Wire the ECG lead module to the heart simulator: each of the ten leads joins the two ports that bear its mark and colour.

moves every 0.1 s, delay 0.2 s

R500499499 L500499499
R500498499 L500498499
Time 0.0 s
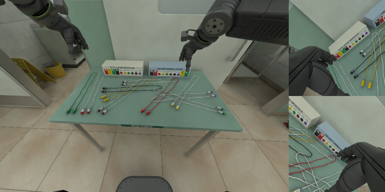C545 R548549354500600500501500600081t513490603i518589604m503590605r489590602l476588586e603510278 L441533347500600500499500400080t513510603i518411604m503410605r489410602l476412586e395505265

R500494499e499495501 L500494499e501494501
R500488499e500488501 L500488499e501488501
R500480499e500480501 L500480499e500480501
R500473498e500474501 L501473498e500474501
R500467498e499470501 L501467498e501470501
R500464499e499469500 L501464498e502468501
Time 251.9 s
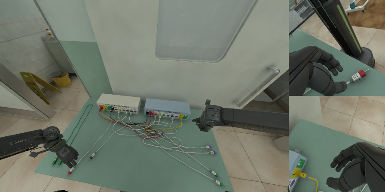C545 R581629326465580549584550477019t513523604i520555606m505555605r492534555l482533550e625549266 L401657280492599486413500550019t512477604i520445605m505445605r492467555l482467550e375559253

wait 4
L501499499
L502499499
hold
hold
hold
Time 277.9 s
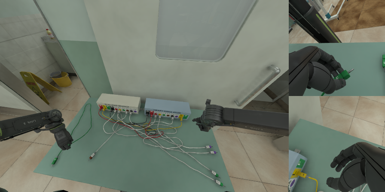C545 R580628326466580549584550477019t513523604i520555606m505555605r492534555l482533550e625549266 L387653301489599497438496578008t512471604i520451605m505451605r491465547l482465543e379561267

L511499515501526500500
L512499515501526500500e512497523
L512499515501526500500e512496522
L512499515502526500500e512495522
L512499515501526500500e512494519
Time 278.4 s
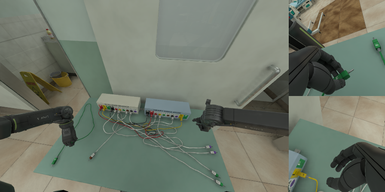C545 R580628326466580549584550477019t513523604i520555606m505555605r492534555l482533550e625549266 L391653307489599502469495595008t512471604i520451605m505451605r492464547l482465543e383561273

L512498515501526500500e512496519
L512498515501526500500e513497520
L512499516501526500500
L512499516501526500500
L512499516501526501500
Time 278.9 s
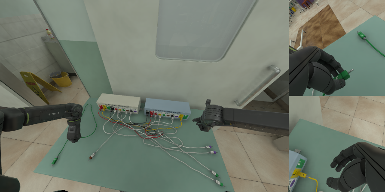C545 R580628325465580549584550477019t513523604i520555606m505555605r492534555l482533550e625549266 L396652314491599507506493600008t512471604i520451605m505451605r492464547l482465543e388559282

L512499516500526501500
L512499516500526501500
L512499516500526501500
L512499517500527502500
L513499517500527502500
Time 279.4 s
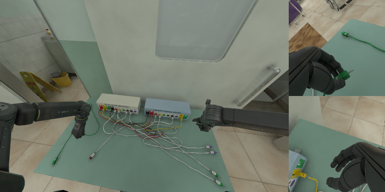C545 R580628325465580549584550477019t513523604i520555606m505555605r492534555l482533550e625549265 L401652320493599510537493593008t512471604i520451605m505451605r492464547l482465543e392558287

L513499517500526502500
L513499517500526502500
L513499518500526502500e514496513
L513499518500526503500t502484494i499509497e516497515
L513498518500526504500e516495514
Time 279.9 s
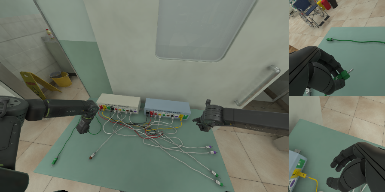C545 R580628325465580549584550477019t513523604i520555606m505555605r492534555l482533550e625549265 L405652327495599512567495574008t511471604i520451605m505451605r492464547l482465543e396558292

L514499518500525504500
L514499519500526504500
L514499519500526504500
L514499519500526505500
L515499519500526505500
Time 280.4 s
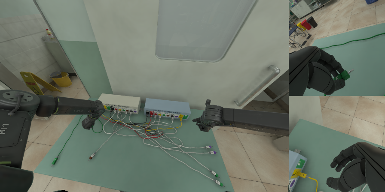C545 R580629325465580549584550477019t513523604i520555606m505555605r492534555l482533550e625549265 L411652335494599513588499547008t511471604i520451605m505451605r492464547l482465543e402557297

L515499519500525506500
L515499520500525507500
L515499520500525507500t503483494
L515500521501525507500
L515503522501523507500
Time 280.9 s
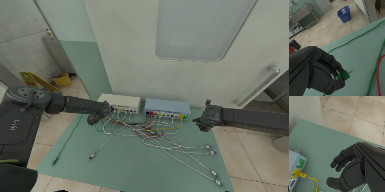C545 R580629325465580549584550477019t513523604i520555606m505555605r492534555l482533550e625549265 L416652342491599515599506515008t511471604i520451605m505451605r492464547l482465543e408557301

L514507522501520507500
L511513521500516505500
L509517520500511503500
L506517515
L503514511501503501500
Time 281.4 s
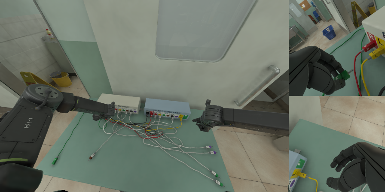C545 R580629325465580549584550477019t513523604i520555606m505555605r492534555l482533550e625549265 L421655351488598518598515487008t511471604i520451605m505451605r492464547l482465543e415558305

hold
L501504502
hold
L500500500
Lt504483494i498509496
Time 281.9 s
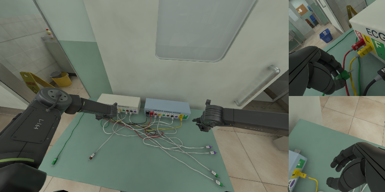C545 R580629325465580549584550477019t513523604i520555606m505555605r492534555l482533550e625549265 L423659355487597519597516483008t511471604i520451605m505451605r492464547l482465543e420563306

hold
hold
L500500504
L501501510
L504502520e511512502
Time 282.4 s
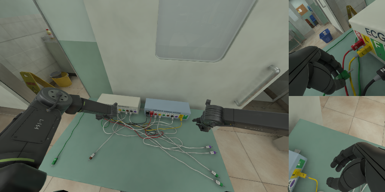C545 R580629325465580549584550477019t513523604i520555606m505555605r492534555l482533550e625549265 L423659355487597519597516483008t512472604i520451605m505451605r492464547l482465543e420563306

L505503529499500499500e515518502
L506503532
L505502530
L504501524
L502500518
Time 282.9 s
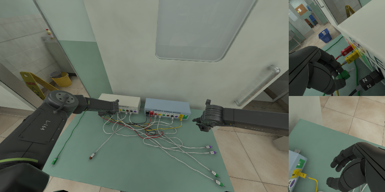C545 R580628325465580549584550477019t513523604i520555606m505555605r492534555l482533550e625549265 L424660364487598518597516483008t512472604i520451605m505451605r492464547l482465543e424567307

L502499512
L501499508
hold
hold
hold
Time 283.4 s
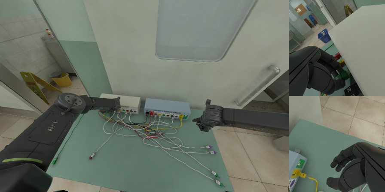C545 R580628325465580549584550477019t513523604i520555606m505555605r492534555l482533550e625549266 L425660371488598518597515483008t512472604i520451605m505451605r492464547l482465543e429571308

hold
hold
L500499500501499500500t505472487i497515494m499514493r500500501l500501500
L500499501501497500500t508459473i496522488m499521487
L501499503501495500500t509457470i496524487m499523485
L501499504501493500500t510456469m501523485
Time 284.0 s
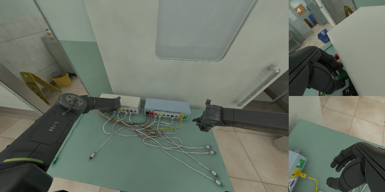C545 R580628325465580549584550477019t513523604i520555606m505555605r492534555l482533550e625549266 L426661371488598518598515484007t511471604i519452605m502452605r492464547l481465543e430572308

L502499505501493500500
L502500506501494500500m498523485r500500499
L502499506501495500500
L502499507501496500500
L502499508
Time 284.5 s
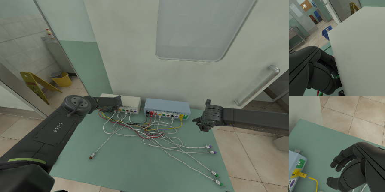C545 R580628326465580549584550477019t513523604i520555606m505555605r492534555l482533550e625549266 L426661373486597517598516492006t511471604i519452605m505452605r492464547l481465543e434575308

L502499509
L503500508
hold
hold
hold
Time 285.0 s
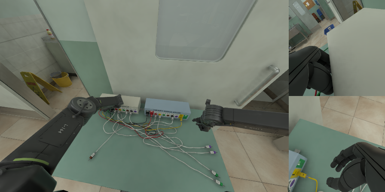C545 R580628326465580549584550477019t513523604i520555606m505555605r492534555l482533550e625549266 L426661375485597517599516495006t509470603i519452605m505451605r492464547l481465543e438577308

hold
L502500502t510465480i498518491m498519489
L501500500t503487496i499507498m500507497
L501500499501502500500t500501500i501500500m499500500
L500500497500504500500t500501500i501499500m499499500
L500500496500506500500t501502500i501499500m499499500
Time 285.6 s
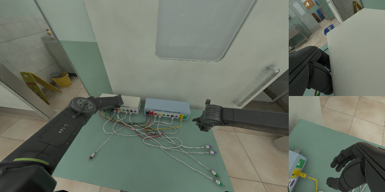C545 R580628326465580549584550477019t513523604i520555606m505555605r492534555l482533550e625549266 L426661375485597517599516495007t508471603i518451605m506450606r492464547l481465543e438577308

L500499496499506500500t501502499i500499499m500499499
L500496495499506500500t501504500i500498499m500498499
L500491493499505500500i500498499m500498499
L498482485500504500500
L497474474500504500500
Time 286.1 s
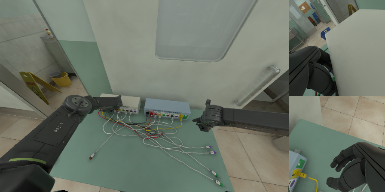C545 R580628325465580549584550477019t513523604i520555606m505555605r492534555l482533550e625549265 L426660373486597518598516487014t509474603i519447604m505446605r492464547l481465543e433573308

L493469461t501501500i500501500r500500501l500500501
L491468452499502499500t502500501i500501501r500502505l501502502
L492473455499501499500t503500501i501500501r500501504l501501504
L494480464
L496489478r500500505l500500502
